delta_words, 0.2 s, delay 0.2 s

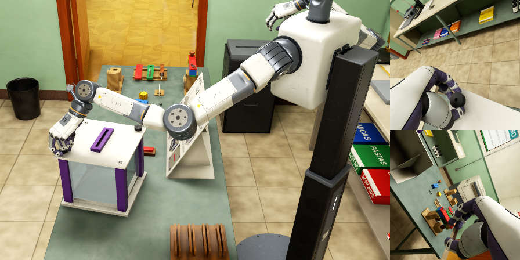R 399 710 1978, -25 90 36, -95 -15 -28, 22, tips 15 28 124, 24 65 125, 6 66 125, -10 41 66, -21 39 59. L -396 895 1223, 0 100 0, 76 0 65, 19, tips 15 -30 123, 23 -66 125, 5 -63 124, -10 -43 56, -22 -42 51. Base. Camera 1134, 3 54 84, 100 -5 0

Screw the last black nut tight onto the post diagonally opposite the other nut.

R left 1 open 1t500499500i500500500m500501500r500500500l500500500 L left 1 down 1 cw 17 close 15t504464483i498522492m500516493r500500500l500500500 B500500500
